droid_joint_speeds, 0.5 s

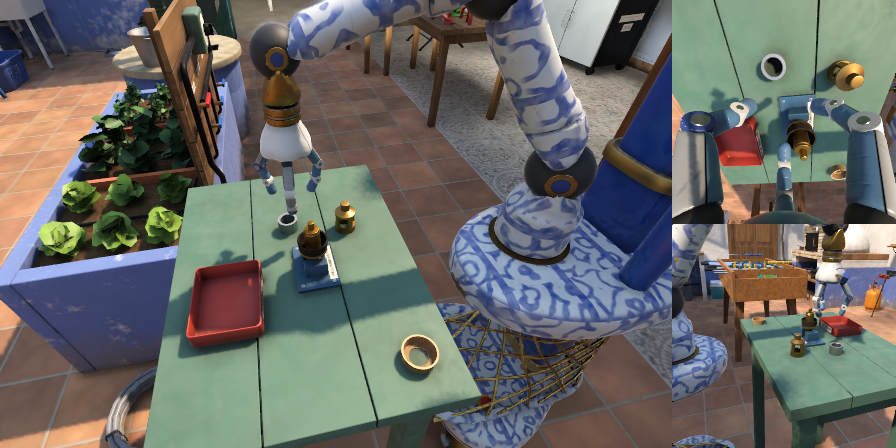R joints 35 27 31 86 -14 70 -145, 540 -109 952, 2 1 -100, -80 60 -1, 69, tips 0 -43 147, 37 21 147, -37 21 147. Torso joints 429. Base. Camera 572 439 1359, -16 -73 -67, -97 23 -2

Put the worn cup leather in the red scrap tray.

[-0.16, -0.11, 0.08, 0.34, -0.01, -0.21, 0.14, 0.51, 0.000, 0.000, 0.000, 0.000, 0.000, 0.000, 0.000, 0.000, 0.000, 0.000, 0.000, 0.000, 0.000]
